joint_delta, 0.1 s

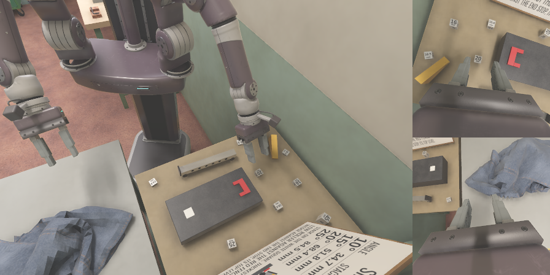R joints -10 6 24 117 110 18 50, 482 -52 204, 55 38 -74, 56 -83 -1, 46. L joints 48 -10 75 81 97 6 73, 370 494 102, 46 34 -82, 60 -80 0, 46. Torso joints 679. Base. Camera 749 323 701, -59 -1 -81, -6 100 4

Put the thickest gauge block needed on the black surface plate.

R500498504499504501495500 L508499511486502506497500 B500500500
